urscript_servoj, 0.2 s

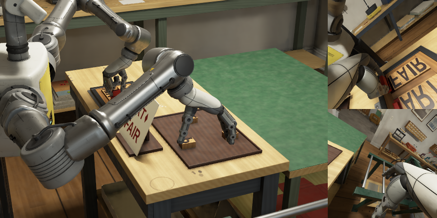R joints 61 92 -30 103 -93 82 -150, 559 -388 267, 0 0 -100, 100 0 0, 104, tips 9 -10 133, 25 112 135, 7 113 135, -11 113 131. L joints 90 98 -91 139 130 -86 -112, 336 367 67, 7 2 -100, 95 29 8, 14, tips 15 -29 134, 16 -70 135, 7 -48 68, -11 -47 60. Torso joints 636. Base. Camera 355 -1580 928, 8 90 -44, 100 -9 0
servoj([1.0597, 1.5982, -0.5286, 1.7959, -1.6187, 1.4288, -2.6256]) # right
rq_move(0) # right
set_thumb([0.009, -0.010, 0.133]) # right
set_index([0.025, 0.112, 0.135]) # right
set_middle([0.007, 0.113, 0.135]) # right
set_ring([-0.011, 0.113, 0.131]) # right
servoj([1.5671, 1.7177, -1.5867, 2.4250, 2.2642, -1.4951, -1.9556]) # left
rq_move(220) # left
set_thumb([0.015, -0.029, 0.134]) # left
set_index([0.016, -0.070, 0.135]) # left
set_middle([0.007, -0.048, 0.068]) # left
set_ring([-0.011, -0.047, 0.060]) # left
set_torso([0.636])
set_base([0.000, 0.000, 0.0000])

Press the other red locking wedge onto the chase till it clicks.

servoj([1.5522, 1.7123, -1.5929, 2.4255, 2.2474, -1.4820, -1.9586]) # left
rq_move(254) # left
set_thumb([0.018, -0.066, 0.119]) # left
set_index([0.023, -0.036, 0.120]) # left
set_ring([-0.011, -0.046, 0.060]) # left
set_base([0.000, 0.000, -0.0001])
